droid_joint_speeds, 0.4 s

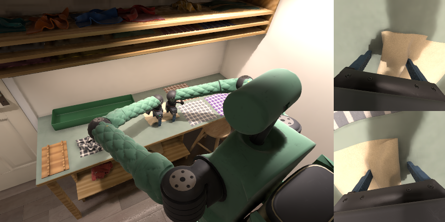R joints 76 41 -99 96 76 -73 -26, 786 -192 16, 2 0 -100, -100 10 -2, 95. L joints 76 17 -99 84 76 -76 -26, 798 -71 16, 2 0 -100, 100 -10 2, 95. Torso joints 701. Base. Camera -77 426 1045, 61 -41 -68, -52 -85 4

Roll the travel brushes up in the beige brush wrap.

[0.00, 0.02, -0.01, 0.05, -0.02, 0.00, 0.03, 0.21, 0.00, 0.01, -0.01, 0.06, -0.01, 0.00, 0.04, 0.21, -0.002, 0.000, 0.000, 0.000]
